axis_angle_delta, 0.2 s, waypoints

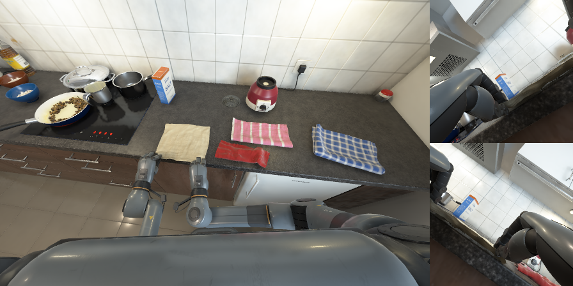R 425 68 924, 81 1 -59, 59 -1 81, 0, tips 15 43 124, 24 50 125, 6 50 126, -13 47 121. L 460 248 920, 81 -6 -58, -58 4 -81, 0, tips 16 -39 124, 24 -51 125, 6 -49 125, -13 -48 121. Base. Head -2 55. Camera 122 -2 1511, 57 -2 -82, -3 -100 0

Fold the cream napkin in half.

right position: 0.9 -0.1 1.6; rotation: -0.09 1.00 0.00 4.0; thumb: 0.4 2.2 -0.9; index: -0.1 -1.4 -0.7; middle: 0.0 -0.9 -0.5; ring: 0.0 0.0 0.0
left position: 0.8 -0.2 1.6; rotation: 0.03 1.00 0.00 3.5; thumb: 0.3 -2.3 -0.9; index: -0.1 1.4 -0.6; middle: 0.0 0.7 -0.4; ring: 0.0 0.0 0.0
base: 0.0 0.0 -0.1
